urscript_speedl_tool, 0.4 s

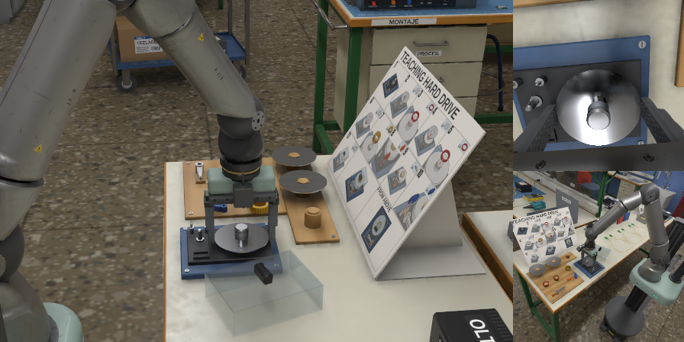R -24 682 1074, 0 100 0, 99 0 11, 94. Camera 712, 0 46 89, 100 0 0

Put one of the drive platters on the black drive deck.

speedl(in_tool([0.000, 0.000, 0.003, 0.00, 0.00, 0.00]), a=5)
rq_move(12)
